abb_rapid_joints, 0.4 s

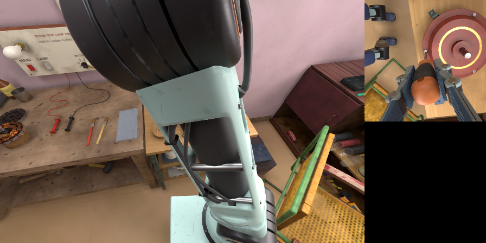R joints -70 26 -84 117 29 64 47, 413 9 226, -1 0 -100, 96 29 -1, 31. Torso joints 418. Base. Camera -4 132 668, 62 -2 -78, -4 -100 0
MoveAbsJ [-70.4,25.8,-83.7,116.6,28.7,64.0,46.9], vmax, fine, tool0;
g_MoveTo 31.0;
Set_torso [417.8];
Set_base [0.0,0.0,0.0];

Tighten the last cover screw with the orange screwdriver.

MoveAbsJ [-63.7,14.9,-70.3,117.0,16.0,59.5,3.8], vmax, fine, tool0;
g_MoveTo 1.2;
Set_torso [418.9];
Set_base [0.0,0.1,0.0];
